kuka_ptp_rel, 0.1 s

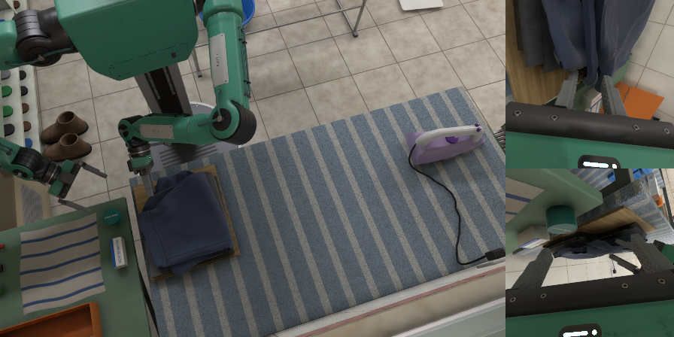R joints 2 93 -52 131 35 0 20, 373 -310 910, 48 62 -62, -79 62 0, 110. L joints 80 -12 -124 108 23 -97 39, 429 -145 897, 81 -12 -58, 57 -7 82, 33. Torso joints 710. Base. Camera 915 30 2037, -36 13 -93, 36 93 -1

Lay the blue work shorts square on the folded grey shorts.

R: PTP_REL {A1 0.07, A2 0.00, A3 -0.08, A4 0.00, A5 -0.01, A6 0.01, A7 0.00}
